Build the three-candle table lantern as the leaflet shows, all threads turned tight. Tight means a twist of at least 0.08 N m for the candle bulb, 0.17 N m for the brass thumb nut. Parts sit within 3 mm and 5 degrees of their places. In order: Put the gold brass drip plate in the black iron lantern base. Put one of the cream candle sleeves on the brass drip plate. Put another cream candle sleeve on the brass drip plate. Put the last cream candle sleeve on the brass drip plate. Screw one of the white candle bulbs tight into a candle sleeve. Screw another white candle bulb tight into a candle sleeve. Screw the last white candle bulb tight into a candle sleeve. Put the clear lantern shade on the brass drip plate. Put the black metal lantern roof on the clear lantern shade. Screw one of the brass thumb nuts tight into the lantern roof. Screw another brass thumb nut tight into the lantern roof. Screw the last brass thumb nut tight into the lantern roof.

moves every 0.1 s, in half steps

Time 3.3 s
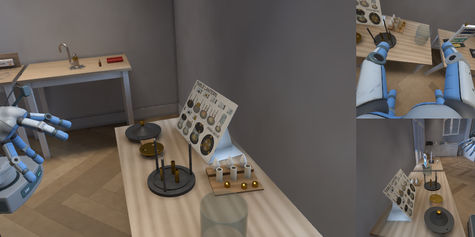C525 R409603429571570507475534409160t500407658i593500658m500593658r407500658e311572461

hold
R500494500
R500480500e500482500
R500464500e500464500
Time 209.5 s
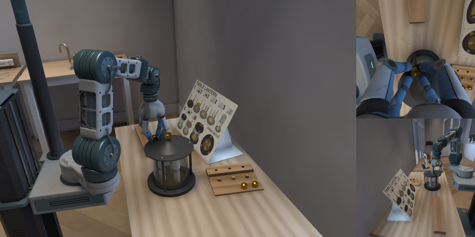C525 R471650528500600500591500460033t500474658i525500658m500526658r475500657e440558469

R500500500500380500500
R500500500500382500500
R500500500500382500500e499504502
R500500500500380500500
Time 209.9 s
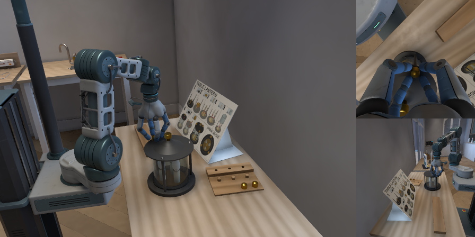C525 R471650528500600500590500544033t500474658i525500658m500526658r475500657e440558468

R499498497498380499500
R500500500498382499500
R502500501500382500500
R500500500500382500500
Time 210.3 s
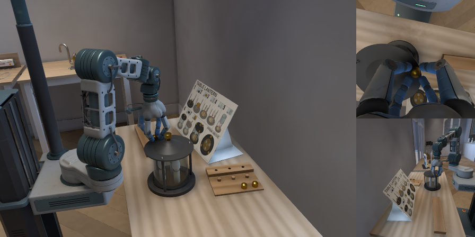C525 R471650528500600501524499597033t500474658i525500658m500526658r475500657e440558468

R500500500500382500500
R500500500500382500500
R500500500500380500500
R500500500498380499500
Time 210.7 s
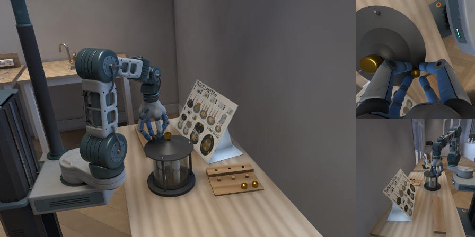C525 R471650528499600500441499581033t500474658i525500658m500526658r475500657e441557468

R499500502499382497500
R500500500500382500500
R501500498500382500500
R500500500500380500500
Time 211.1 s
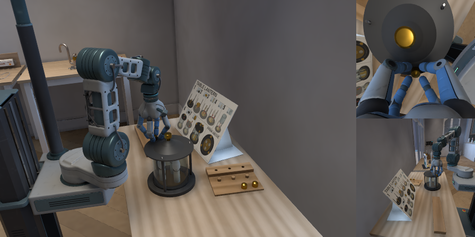C525 R471650528500600500400500507033t500474658i525500658m500526658r475500657e442557468

R499498502500380500500
R500500500500382500500
R500500500500390500500
R500500500500430500500
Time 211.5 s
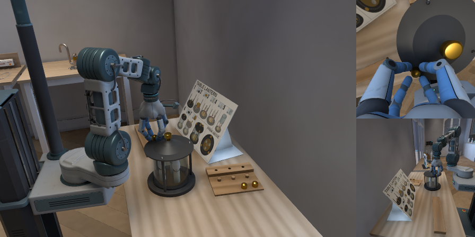C525 R471650528499600500426499433033t500474658i525500658m500526658r475500657e442557468

R500500500501474498500
R500500500501496498500
hold
Rt500505500i495500500m500495500r504500500
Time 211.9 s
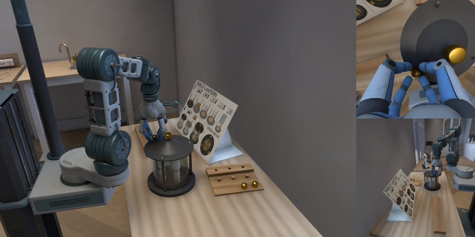C525 R471650528500600500430500429032t500474658i525500658m500526658r475500657e442557468

hold
Rt500505500i495500500m500495500r504500500
Rt500505500i494500500m500495500r504500500
Rt500505500i497500500m500494500r504500500
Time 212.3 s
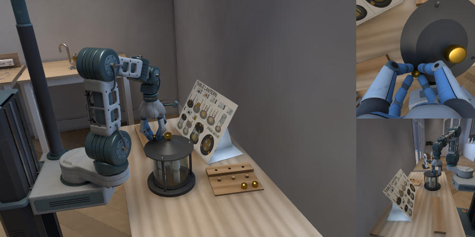C525 R471650528500600500429500429022t500480658i520500658m500521658r479500657e442557468

Rt500501500i500500499m500499500r504500501
Rt500502499i496500499m500497499r501500500
Rt500505497i491500496m500492496r505500497
Rt500508496i488500495m500489494r508500495
Rt500507497m500489495
R498500499500508500500
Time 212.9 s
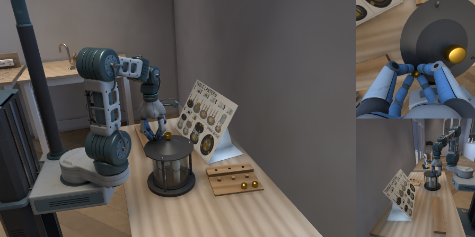C525 R471650528500600500429500430019t500482657i519500658m500520658r481500657e442557468

R498500499500548500500
R500500500500592500500
R500500500500614500500t500508497i488500495m500489495r509500496
R500500500502618501500t500508496i487500494m500487494r510500495
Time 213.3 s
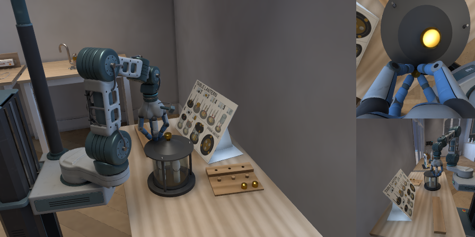C525 R471650528500600500401500488019t500482658i519500658m500520658r481500657e442557468

R498500499502620501500t500509496i486500494r511500495
R498500499500620500500m500486494e495504502
R499500502499620502500
R499500502500620500500
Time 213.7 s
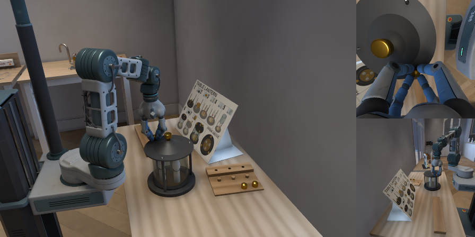C525 R471650528500600500427500569019t500482658i519500658m500519658r481500657e441557468

R499500502500618500500
R499500502500618500500
R500500500502618501500
R500500500502620501500
